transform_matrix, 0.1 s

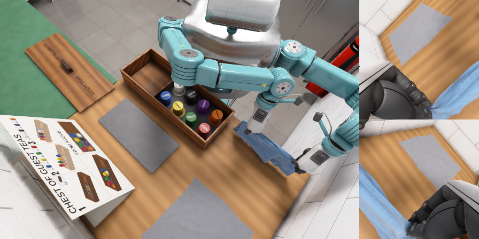R 410 166 146, -19 9 -98, 93 -30 -21, 0, tips 16 40 125, 22 49 125, 4 46 125. L 499 332 146, -18 9 -98, -86 46 21, 0, tips 14 -37 125, 21 -49 125, 3 -47 126. Base. Camera 775 -49 844, -43 -8 -90, -25 97 3
right matrix: 0.315 0.930 -0.189 0.410 0.949 -0.303 0.090 0.166 0.026 -0.208 -0.978 0.146; gripper: 0.000; thumb: 0.016 0.040 0.125; index: 0.022 0.049 0.125; middle: 0.004 0.046 0.125
left matrix: -0.472 -0.863 -0.183 0.499 -0.882 0.462 0.095 0.332 0.003 0.206 -0.979 0.146; gripper: 0.000; thumb: 0.014 -0.037 0.125; index: 0.021 -0.049 0.125; middle: 0.003 -0.047 0.126
base: 0.000 0.000 0.000

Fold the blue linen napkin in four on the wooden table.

right matrix: 0.319 0.928 -0.193 0.410 0.947 -0.306 0.095 0.165 0.029 -0.213 -0.977 0.144; thumb: 0.020 0.080 0.102; index: 0.018 0.022 0.110; middle: 0.006 0.033 0.117
left matrix: -0.471 -0.862 -0.188 0.499 -0.882 0.462 0.095 0.332 0.005 0.210 -0.978 0.144; thumb: 0.020 -0.080 0.101; index: 0.018 -0.022 0.110; middle: 0.006 -0.033 0.116
